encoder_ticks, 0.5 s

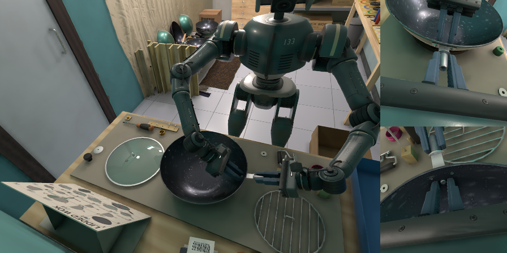R joints 85 21 -111 58 -24 50 97, 580 -6 82, -2 79 -61, 100 -2 -4, 14. L joints 62 29 -64 59 -53 66 -82, 580 67 106, 1 -91 -42, -100 -1 0, 14. Torso joints 349. Base. Camera 1004 55 748, -63 -35 -69, -40 91 -10
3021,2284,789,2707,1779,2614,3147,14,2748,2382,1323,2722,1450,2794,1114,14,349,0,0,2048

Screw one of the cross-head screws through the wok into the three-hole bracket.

3020,2281,788,2701,1779,2619,3149,5,2747,2379,1324,2718,1452,2797,1111,0,349,0,0,2048
